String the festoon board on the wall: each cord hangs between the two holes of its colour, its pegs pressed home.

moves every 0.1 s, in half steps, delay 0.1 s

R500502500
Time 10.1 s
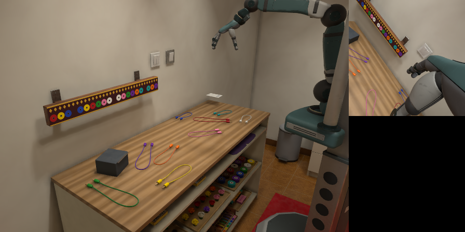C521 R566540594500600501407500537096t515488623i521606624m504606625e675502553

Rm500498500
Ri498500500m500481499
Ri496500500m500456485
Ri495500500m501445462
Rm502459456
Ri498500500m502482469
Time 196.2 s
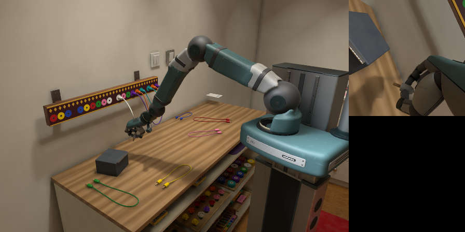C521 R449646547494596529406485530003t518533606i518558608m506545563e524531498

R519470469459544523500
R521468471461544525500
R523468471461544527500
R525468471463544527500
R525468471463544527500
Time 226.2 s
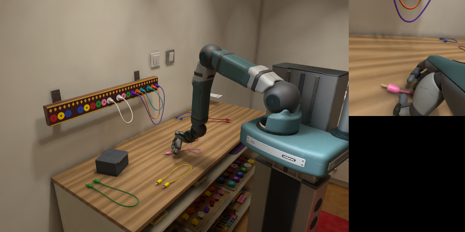C521 R497671554453588495486498599016t517525606i517568607m506543574e537540518

hold
R486502499500500503500t500503499i500497499
R472502495498498504500t501511496i502490496m500500498
R469510495498498504500t500505499i500496499m500501500
R473518496t501513496i502489496m500500498
R485524497500500503500t500498501i500500501m500500501
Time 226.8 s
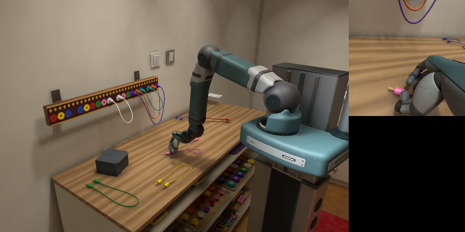C521 R492671553451587494486499599006t518532604i518562605m506543573e535541517

R496524498t500495502i499505502m500500502
R500516500
Ri499505502
Ri500501501
hold
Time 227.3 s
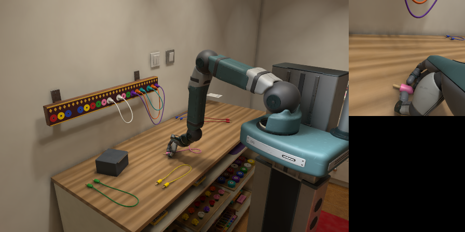C521 R490675553450587494485499599010t518529606i518566607m506543574e534546517

Rt500504500i500495500
R500506500
R499508498i501495500
R499508498t500502500i501495500
Rt500499500i500497500
Rt500500499i500498499m500500499
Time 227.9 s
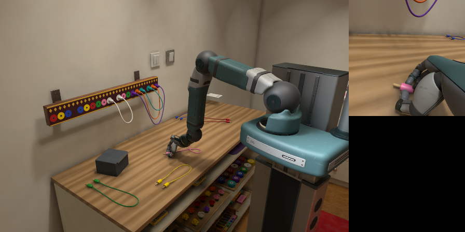C521 R490676553450586494485499599004t518532606i518560608m506543574e534547517

R500504500t500503499i500495498m500500497
Rt500504499i501495498
Rm500500497
Rm500500497
Rt500504498m500500497
